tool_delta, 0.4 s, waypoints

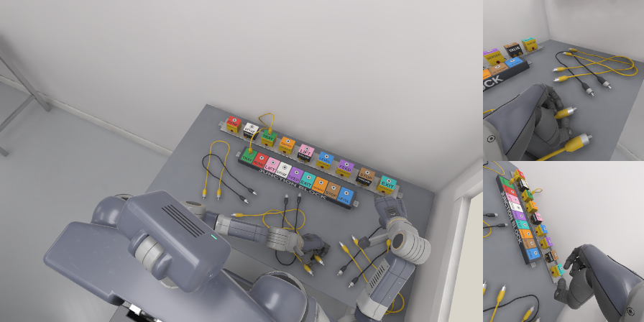R 408 1008 363, 24 95 20, -14 -17 98, 11, tips 17 29 106, 17 66 108, 6 43 74, -10 40 66, -22 39 60. L 244 1239 274, 29 86 -41, -82 0 -57, 11, tips 18 -29 107, 18 -65 107, 6 -44 74, -10 -40 66, -21 -39 59. Base. Camera 1236, -3 87 49, 100 3 0

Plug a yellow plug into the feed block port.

R500500500500500500501t500499500i500500500m500500500r500500500l500500500 L499500502500500500498t499498500i500502500m500501501r500500500l500500500 B500500500
